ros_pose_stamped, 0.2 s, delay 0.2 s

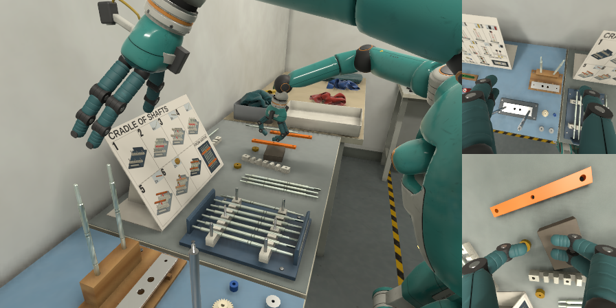R 591 -417 63, 18 -6 -98, -95 26 -19, 33, tips 0 -26 130, 12 24 131, -12 24 130. L 611 407 410, 51 9 -86, 10 -99 -5, 126, tips 0 75 146, 12 -74 146, -12 -74 146. Base. Camera 315 740 554, 33 -84 -43, -93 -37 1
right_pose: {position: {x: 0.5910, y: -0.4168, z: 0.0626}, orientation: {x: -0.602, y: 0.793, z: -0.078, w: 0.053}}
right_gripper: {position: 0.0328}
right_thumb: {thumb_x: 0.0000, thumb_y: -0.0256, thumb_z: 0.1296}
right_index: {index_x: 0.0115, index_y: 0.0243, index_z: 0.1307}
right_middle: {middle_x: -0.0115, middle_y: 0.0242, middle_z: 0.1305}
left_pose: {position: {x: 0.6113, y: 0.4071, z: 0.4103}, orientation: {x: -0.963, y: -0.042, z: -0.265, w: 0.038}}
left_gripper: {position: 0.1261}
left_thumb: {thumb_x: 0.0000, thumb_y: 0.0753, thumb_z: 0.1455}
left_index: {index_x: 0.0115, index_y: -0.0739, index_z: 0.1462}
left_middle: {middle_x: -0.0115, middle_y: -0.0739, middle_z: 0.1464}
base: {forward: 0.0000, left: 0.0000, turn_left: 0.000}

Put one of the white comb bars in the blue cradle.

right_pose: {position: {x: 0.5927, y: -0.4177, z: 0.0611}, orientation: {x: -0.602, y: 0.793, z: -0.077, w: 0.052}}
right_gripper: {position: 0.0327}
right_thumb: {thumb_x: 0.0000, thumb_y: -0.0255, thumb_z: 0.1294}
right_index: {index_x: 0.0115, index_y: 0.0245, index_z: 0.1304}
right_middle: {middle_x: -0.0115, middle_y: 0.0240, middle_z: 0.1304}
left_pose: {position: {x: 0.6134, y: 0.4056, z: 0.4098}, orientation: {x: -0.963, y: -0.042, z: -0.264, w: 0.038}}
left_thumb: {thumb_x: 0.0000, thumb_y: 0.0747, thumb_z: 0.1455}
left_index: {index_x: 0.0115, index_y: -0.0738, index_z: 0.1463}
left_middle: {middle_x: -0.0115, middle_y: -0.0738, middle_z: 0.1465}
base: {forward: 0.0500, left: -0.0375, turn_left: 0.094}
